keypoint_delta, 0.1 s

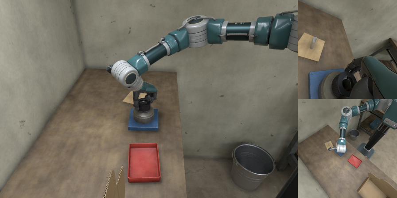R -18 534 699, 1 100 0, 67 -1 74, 62, tips 15 8 124, 23 86 125, 6 85 126, -10 40 66, -21 39 60. Base. Camera 1486, 0 59 81, 100 -1 0

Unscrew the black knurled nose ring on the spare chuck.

R500500500504500504496500496t500505500i500495500m500495500r500500499l500500500 B500500500
